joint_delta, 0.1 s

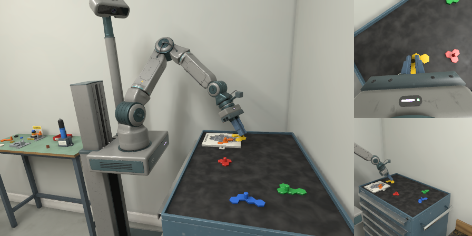R joints -66 40 -68 122 -135 -18 5, 566 20 80, 47 -31 -82, -55 -84 0, 11. Torso joints 585. Base. Camera 514 -874 410, -24 93 -27, 97 23 -7

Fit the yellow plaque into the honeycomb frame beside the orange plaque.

R394650393452511347696489 B500500500
